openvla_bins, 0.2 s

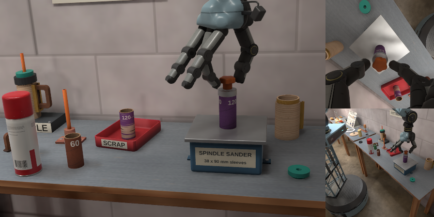R 141 -71 932, 6 95 30, -85 20 -48, 42, tips 0 -34 176, 30 124 157, 0 31 178, -30 125 157. Base. Camera 424, -6 -95 -30

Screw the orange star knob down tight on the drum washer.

127 128 128 128 133 130 55 128 132 128 128 128 128 128 124 128 128 128 128 128 128 128
